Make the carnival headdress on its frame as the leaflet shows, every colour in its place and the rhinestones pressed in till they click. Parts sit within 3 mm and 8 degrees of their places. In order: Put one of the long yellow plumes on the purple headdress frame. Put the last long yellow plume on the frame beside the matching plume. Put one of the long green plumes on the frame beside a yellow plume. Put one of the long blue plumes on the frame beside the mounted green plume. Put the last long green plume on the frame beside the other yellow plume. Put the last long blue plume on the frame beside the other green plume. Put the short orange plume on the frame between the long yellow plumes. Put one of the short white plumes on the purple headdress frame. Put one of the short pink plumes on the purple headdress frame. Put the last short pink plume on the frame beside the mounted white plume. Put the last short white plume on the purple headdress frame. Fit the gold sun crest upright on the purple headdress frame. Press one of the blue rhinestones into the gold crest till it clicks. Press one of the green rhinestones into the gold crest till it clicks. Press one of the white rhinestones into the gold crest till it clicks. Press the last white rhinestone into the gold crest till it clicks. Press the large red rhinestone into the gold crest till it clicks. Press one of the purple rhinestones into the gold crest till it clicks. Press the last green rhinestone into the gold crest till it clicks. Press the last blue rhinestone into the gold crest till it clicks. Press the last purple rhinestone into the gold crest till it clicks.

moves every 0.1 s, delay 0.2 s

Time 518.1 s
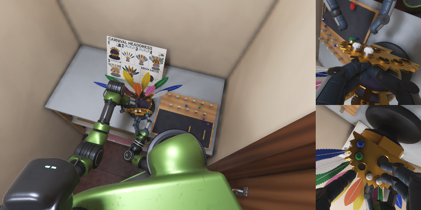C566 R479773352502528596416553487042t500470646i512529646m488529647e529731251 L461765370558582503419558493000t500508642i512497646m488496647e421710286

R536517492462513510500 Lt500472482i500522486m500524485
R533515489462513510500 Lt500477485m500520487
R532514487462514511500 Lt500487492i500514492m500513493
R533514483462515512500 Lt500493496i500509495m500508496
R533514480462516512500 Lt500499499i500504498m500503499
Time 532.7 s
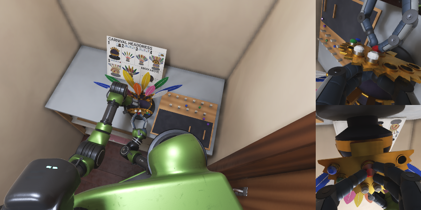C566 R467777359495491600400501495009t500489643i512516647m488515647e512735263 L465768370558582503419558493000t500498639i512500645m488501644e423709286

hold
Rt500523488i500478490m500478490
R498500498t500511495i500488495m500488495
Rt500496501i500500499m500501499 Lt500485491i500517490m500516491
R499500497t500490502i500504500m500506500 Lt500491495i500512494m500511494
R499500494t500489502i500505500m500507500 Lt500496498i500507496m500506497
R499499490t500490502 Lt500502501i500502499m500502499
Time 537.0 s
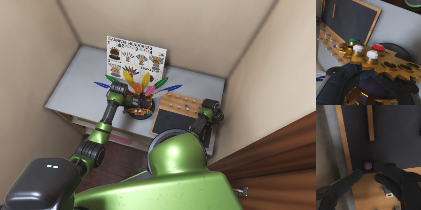C566 R582796353492600502405491529017t500483645i512517646m488517647e520732286 L464768370558582503419558493000t500508642i512496646m488496646e423709286

Rt500505500i500495500m500495500 Lt500479488i500517491m500517490
Rt500505500i500495500m500495500 Lt500475484i500521487m500521487
Rt500505500i500495500m500495500 Lt500484490i500514491m500514492
Rt500501500i500499500m500495500 Lt500493496i500508496m500508496
Rt500499500m500495500 Lt500499500i500503499m500503499
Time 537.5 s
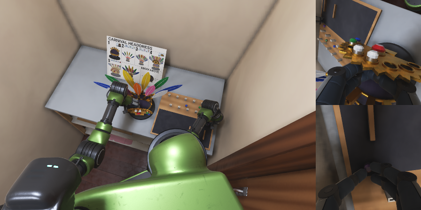C566 R582798354492600502405492529004t500489646i512511647m488510647e521732286 L465768370558582503419558493000t500500639i512501644m488501644e423709286

Rt500504498i500496498m500498499 Lt500505503i500498502m500498502
Rt500506497i500494498m500498498 Lt500508503i500495502m500495502
Lm500496502
Rt500504499
Rt500504499m500499500
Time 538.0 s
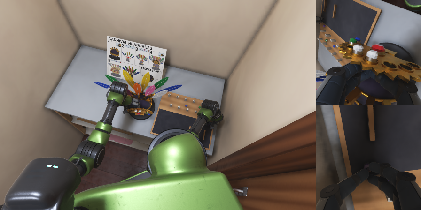C566 R582798354492600502405492529000t500493644i512509647m488505645e521732286 L464768370558582503419558493000t500505641i512498646m488498646e423709286

Rt500505498i500494497m500498499 Lt500490496i500508496m500508496
Rt500506498i500493497 Lt500479489i500517491m500517490
Rt500506497i500492497m500497499 Lt500476485i500521488m500521487
Rt500507497m500497499 Lt500484491i500514492m500514492
R499499499t500508496i500491496 L502499501t500493496i500508496m500508496
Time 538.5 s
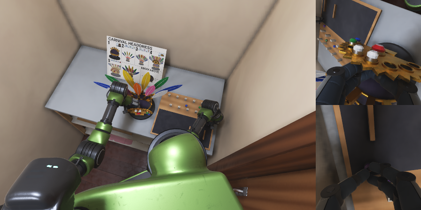C566 R582798354492600502405492529000t500494644i512510647m488504645e521732286 L465768370558582503419558493000t500502639i512500644m488500644e423709286

R499497499 L506499503t500499500i500503499m500503499
R499495499 L511498502t500505502i500498501m500498501
R500491499 L515498500t500508503i500495502m500495502
R501483498500500501500 L517498499i500496502m500496502
R501477498 L517498498
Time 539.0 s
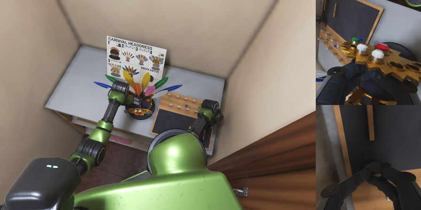C566 R582797354492600503405492529000t500494644i512511647m488503645e520732286 L468768371558582503419558493000t500504640i512498645m488498645e425707288

R492479501502500499500 L513499497
R478486504504501497500 L510498498t500490496i500509496m500508496
R457491507508503493500 L505499498t500479489i500517490m500517490
R441491510512504490500 Lt500475485i500521487m500520487
R429489510516504488500 Lt500484491i500514492m500514492
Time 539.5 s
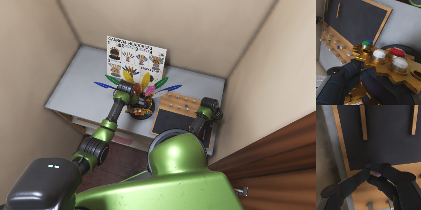C566 R576790355495600507405493530000t500494644i512511647m488503645e516733282 L474768371558582503419558493000t500504640i512500645m488499645e428705289

R424486508519504487500 Lt500493496i500508496m500508496
R423484504523502487500 Lt500499500i500503499m500503500
R424482501526500488500 Lt500505502i500498501m500498501
R428481496528498490500 Lt500508503i500495502m500495502
R432481493530496492500 Lt500507503
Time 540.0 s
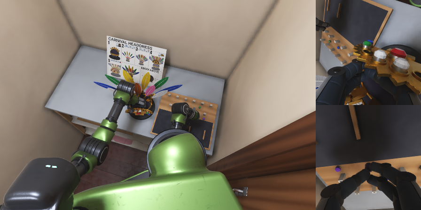C566 R544784360516592535406503534000t500494644i512511647m488503645e506735260 L474768371558582503419558493000t500503640i512499645m488499645e428705289

R440482490530494495500
R445484489529493497500 Lm500499501
R448486488530492499500 Lt500490495i500508496m500508496
R448488488531491500500 Lt500479489i500517491m500518491
R449489488531490501500 Lt500475485i500521488m500521488
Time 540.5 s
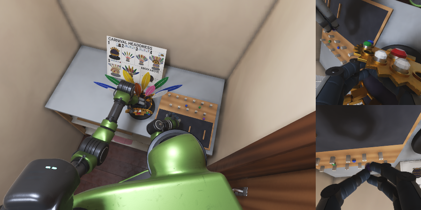C566 R519776357520569569404499528000t500494644i512511647m488503645e513731242 L474768371558582503419558493000t500509643i512496646m488495646e428705289

R449490488531489502500 Lt500484491i500514492m500514492
R448490487532489503500 Lt500493496i500508496m500508496
R446491487532489504500 Lt500499499i500503499m500503499
R446492488531489504500 Lt500504502i500498501m500498501
R448493491528490504500 Lt500507503i500495502m500495502
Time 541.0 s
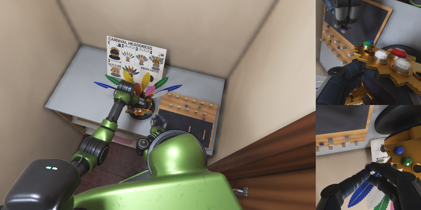C566 R494771352505525597401488509000t500494644i512511647m488503645e532728242 L474768371558582503419558493000t500502640i512500644m488500645e428705289

R457495495522492503500
R468496500515494502500
R483497507
R495498512 Lt500491496i500508496m500508496
R501498511 Lt500480489i500517491m500517491
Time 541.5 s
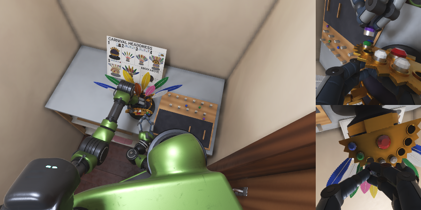C566 R476768352494494600402483493000t500494644i512511647m488503645e529731253 L474768371558582503419558493000t500509643i512496646m488496646e428705289

Lt500476485i500520488m500520488
R500499501 Lt500484490i500514492m500514492
Lt500492496i500508496m500508496
Lt500499500i500503499m500503499
Lt500504502i500498501m500498501
R499500501500499500500 L499499497t500507503i500495502m500495502
R499501502499499500500 L499499495i500496502
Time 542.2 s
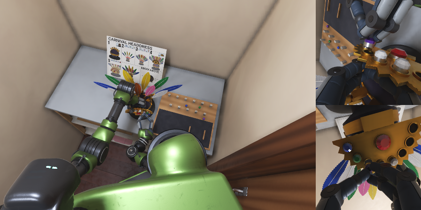C566 R477768355494494600402483493000t500494644i512511647m488503645e527732253 L474768371558582503419558493000t500503640i512500645m488500645e428705289

R499501503499499500500 L499499494
R499500503 L499499495
R499499503 Lt500491496i500508496m500508496
R500499503 Lt500480489i500517491m500517491
Lt500476485i500521487m500521488
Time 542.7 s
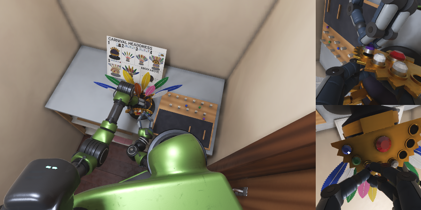C566 R476768356492495600402483492000t500494644i512511647m488503645e526732252 L474768369558582503419558493000t500507642i512496646m488497646e427707287

R500499501 Lt500484490i500515491m500514492
Lt500493496i500509495m500508496
Lt500499500i500503499m500503499
Lt500505502i500499501m500498501
Lt500508503i500496502m500495502
Lt500507503m500496502
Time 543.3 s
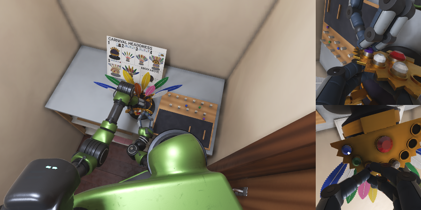C566 R477768357492495600402483492000t500494644i512511647m488503645e526732252 L474768369558582503419558493000t500502640i512499645m488500645e427707288

Rt500510496i500487495m500495498
R500499501501497500500t500520489i500479490m500487493 L500499497
R501498502501495500500t500529480i500471484m500479487 Lt500489495i500508496m500509495
R501498503501495500500 L500500496t500476486i500517490m500519489
R500498503t500528480i500470483 Lt500472481i500523485m500524485
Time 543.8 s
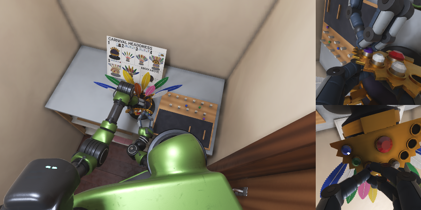C566 R477768357491495599402483490000t500495644i512511647m488501644e526732251 L473768369558582503419558493000t500509643i512498646m488496647e427707287

L500500495t500476484
Lt500480487i500521487
Lm500519488
Lt500480487
hold
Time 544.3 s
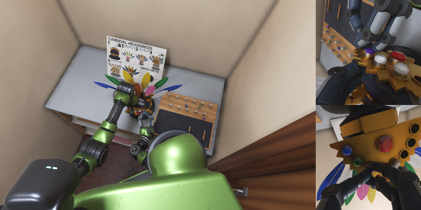C566 R477768358487495599402483486000t500497642i512513648m488499642e527731250 L474768369558582503419558493000t500499638i512501644m488502643e427707287

R500499503 Lt500480487i500521487m500520488
R500498505 L499501494
R500498507 L499501491
R500498508 L499501489
R500498509 L499501488t500480486
R500497509 L500502489499501501500
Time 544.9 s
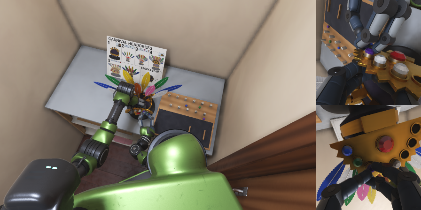C566 R477768358487495599402483486000t500498642i512514648m488499642e527731250 L474768369558581504419558493000t500498639i512500644m488502644e427708286

L500502489i500522486
Rt500524484m500484490
L499502490
R497497505 L499502493
R497497501 L499502496
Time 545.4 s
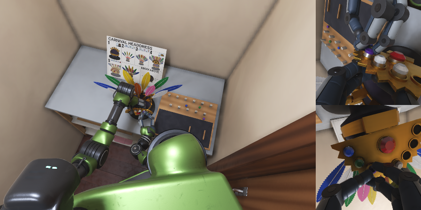C566 R478768359486495599402484485000t500499641i512515647m488499642e527731249 L474767369557582504419558493000t500498639i512500644m488502644e427708286

R497497499 L500502499
R498498498 L500501500
L500501500
R499498499
Li500521487
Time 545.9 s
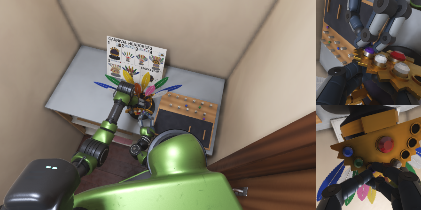C566 R477768358487495599402483486000t500499641i512514648m488498642e527731250 L474768369557582503418557493000t500498639i512501644m488502644e427707288

hold
hold
R500498501 L499500495
R500498504 L499500493t500482488i500519488m500518489
R500498507 L499500490t500487492i500514492m500514492
R501498510 L499501487t500481486i500520487m500519488
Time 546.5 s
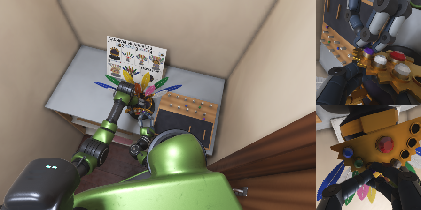C566 R477768358487494599402483486000t500499641i512514648m488498642e527731250 L474768369557582503418557493000t500498639i512501644m488502644e427707287

R501497511 L499502486t500480486i500521487m500520487
R501496512 L500503485
Rt500514491i500481491m500489494
Rt500513492i500481491m500490495
hold
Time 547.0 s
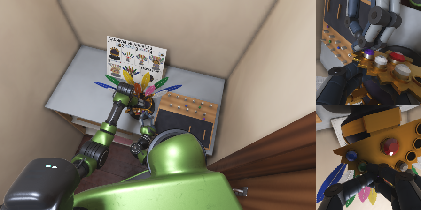C566 R478768360486495599402483486000t500505637i512505643m488496640e526731249 L473767369557582505418558493000t500498639i512501644m488502644e427709285

Rt500514491i500480490m500489494
hold
hold
R498496503t500515490i500479489m500488493 L501504493
R498496499 L501504498
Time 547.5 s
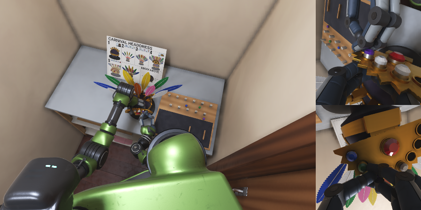C566 R478768360486495599402483486000t500505637i512505643m488496640e526731249 L473767369557582505418558494000t500498639i512501644m488502644e427709285

R498496499t500516489i500478489m500487493 L501503499
Rt500514491i500480490m500489494
R499497500t500511493i500483492m500492496
Rt500509496i500486494m500495498
Rt500506498i500489495m500497499
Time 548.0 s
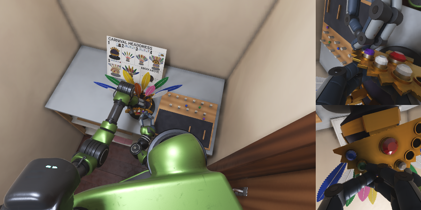C566 R478768359487495599402483486000t500504638i512504644m488496641e526731249 L474767369557582503418557493000t500498639i512502644m488502644e427707287

Rt500503500i500492497m500500501
Rt500500501i500494498m500502502
Rt500496503i500498499m500505503 Lt500482487i500519488m500519488
Rt500497502i500499500m500502501 Lt500487492i500514492m500514492
Rt500497501i500501500m500501500 Lt500492495i500510495m500509495
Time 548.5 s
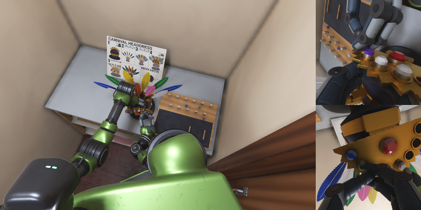C566 R478768359487495599402483486000t500503640i512504645m488499643e526731249 L474767369557582503418557493000t500498639i512502644m488502644e427707287

Rt500496501i500502500m500503500 Lt500498499i500505498m500505498
Rt500494501i500504500m500504500 Lt500503501i500501500m500500501
Rt500493501i500506500m500506500 Lt500508503i500495502m500495502
Rt500484504i500514501m500515503 Lt500508503
Rt500481505i500518502m500518505 Lt500503502i500499501m500499500
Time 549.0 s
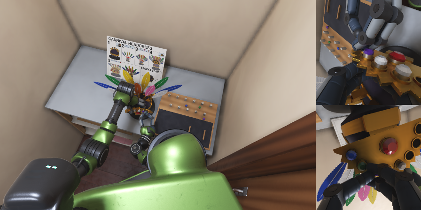C566 R478768359487495599402483486000t500502639i512505644m488499641e526731249 L473768369557582503418557493000t500501640i512500645m488500645e427707287

Rt500480506i500519503m500519506 Lt500498500i500504498m500504498
Rt500480507i500519504m500519506
Rt500482506i500519504m500515505
Rt500486505i500515504m500515505
Rt500496502m500516505 L500501497
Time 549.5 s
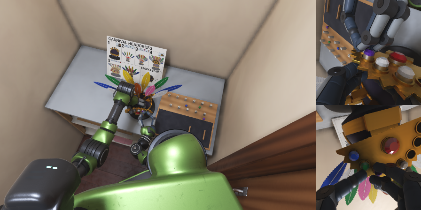C566 R479768359487494599402484487016t500482644i512520645m488509643e527731249 L473768369557582503418557493000t500501640i512500644m488500645e427707287

Rt500499501i500505502m500517505 Lt500499501
R497500501i500495500m500516504 Li500504499m500504498
R497501500t500501501i500489499 L501501498
R498500499i500489499m500505501 Li500504498
R498500496i500493499m500495499 L500500499t500499500
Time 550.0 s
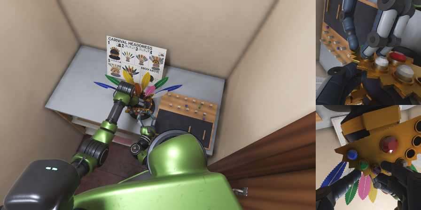C566 R478767359488494599402483487030t500479646i512526648m488526648e526731250 L473768369557582503418557493000t500500641i512500645m488500645e427707287

R499499494t500501500i500495499m500492498 L500499500
R499499493m500492498 L500499500t500501501i500503498m500503498
R500500494i500497499 Lt500507503i500498500m500498500
R499500495i500499499 L499499500i500498501m500498501
Lm500498501
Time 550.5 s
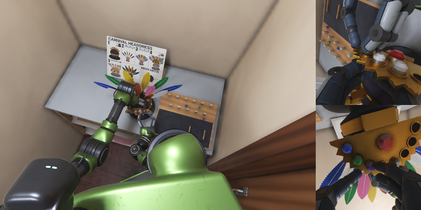C566 R478768357487494599402483486021t500480646i512518647m488519647e528731250 L474768370557582503418557493000t500501641i512499645m488499645e428706288

Rt500500499i500501500
Lt500507502i500499500
R500499499 Li500498500m500498500
hold
L500498499m500497501
Lt500507503
L500498498i500497501
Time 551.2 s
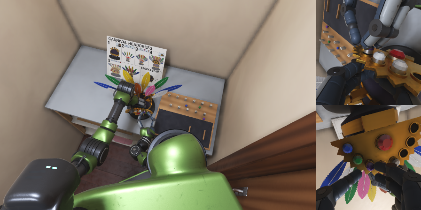C566 R478768357487494599402483486021t500480645i512518646m488518646e528731250 L474768370557582503418557493000t500502640i512499645m488499645e428706288

R499499498 L500499497m500497501
R498499498500502500500 L500499496
R497499498500503500500 L499499496t500507503
R496499499500505500500 L499499496m500496501
R496500499500505500500 Li500496501
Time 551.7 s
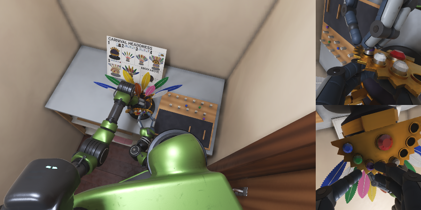C566 R477768357489494599402483488021t500480645i512518646m488518646e527731251 L474768369557582503418557493000t500502640i512499645m488498646e428707288

R496500499501504500500 Lt500508502
hold
hold
Lt500500501i500500501m500501500
Lt500494499i500503499m500505498
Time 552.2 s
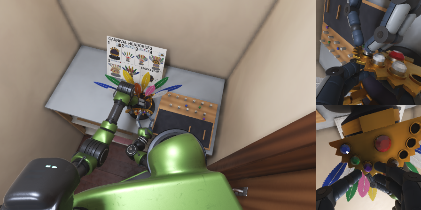C566 R476768357494494600402483493021t500480645i512518646m488518646e525732253 L474768369557582503418557493000t500509642i512496646m488495646e427707287

Rt500503500i500497500m500497500 Lt500491498i500506498m500507497
R500499499t500504500i500496500m500495500
R501499499499500500500t500504500i500495500 Li500505498m500505498
Rt500504500i500495500m500495500 Lt500495498
Rt500504500i500495500m500495500 Lm500505498
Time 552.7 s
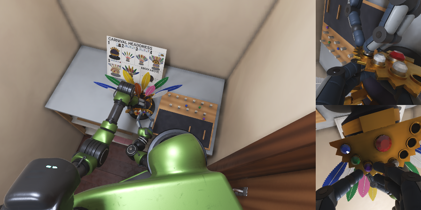C566 R476768357494494600402483493014t500484645i512515646m488514647e525732253 L474768369557582503418557493000t500505642i512498646m488498645e427707287

Rt500504500i500495500m500495500 Lt500495498i500506497
Rt500504500i500495500m500495500
Rt500504500i500499500m500495500 Lt500495499i500505498
Rt500504501i500500499m500495500 Lt500501501i500501500m500500501
Rt500504500 Li500501500m500500501
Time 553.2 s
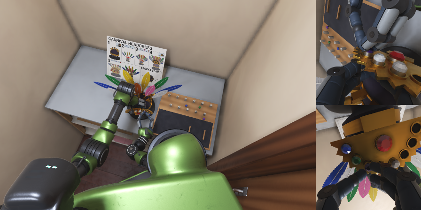C566 R477768357494495600402483493002t500490645i512510647m488508647e526732253 L474768369557582503418557493000t500505643i512498646m488498646e427707287

Rt500500499i500498499m500499499 Li500501500m500501500
Rt500503498i500495499m500498499 Lt500500501m500502499
R499499499t500504497i500494498m500497498 Li500501499
Ri500494498 Lt500499500
Rt500504498i500493498m500497498
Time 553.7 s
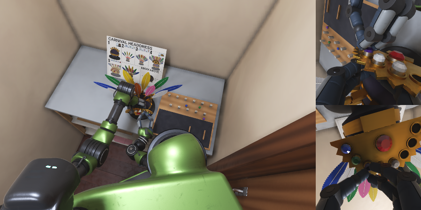C566 R477768357494495600402483493000t500493644i512510647m488504646e526732253 L474768369557582503418557493000t500507644i512497646m488497647e427707287

Rt500505498m500496499
Rt500506497i500492497m500496498
Rt500507497m500496498
Ri500491496
hold
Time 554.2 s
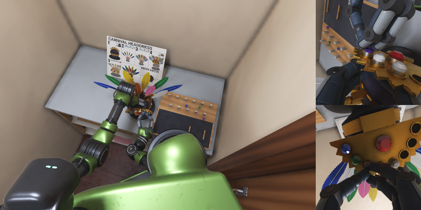C566 R476768357494495600402483493000t500493644i512510647m488502645e526732253 L474768369557582503418557493000t500506644i512497646m488497646e427707287

hold
R501499501501498500500t500510495i500489495m500494497
R502499502501496500500t500511495i500488495 L500500496
R502499503m500493497 L500500495
R500499503t500511495i500486494 Lt500488494i500511495m500511494
Rt500512494m500492496 L500500495t500477485i500521488m500520488
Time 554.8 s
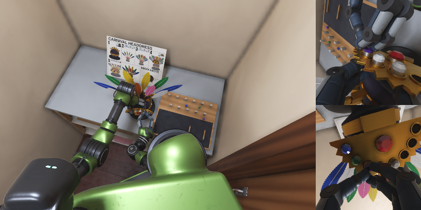C566 R477768357491494599402483490000t500494643i512511647m488501644e526732251 L474768369557582503418557493000t500506644i512497646m488497646e427707287

Rt500513493i500485493 Lt500472480i500526484m500525484
Ri500484493m500491496
Rt500514492m500491495 Lt500479485m500521487
R499498502i500482492m500490495
Rt500515492
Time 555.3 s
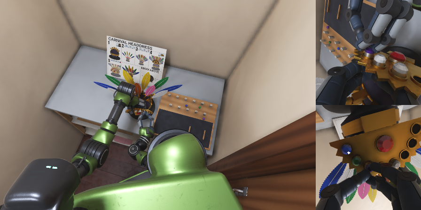C566 R477768357490494599402483489000t500495643i512511647m488501644e526732251 L474768369557582503418557493000t500498640i512499645m488502644e427707287

hold
Rt500516491i500480491m500489494
Rt500517491
Rt500518490i500479490m500488493
hold
Rt500519489i500478490m500487493
hold
Rt500520487i500477488m500486492
hold
R499498503t500522487i500475488
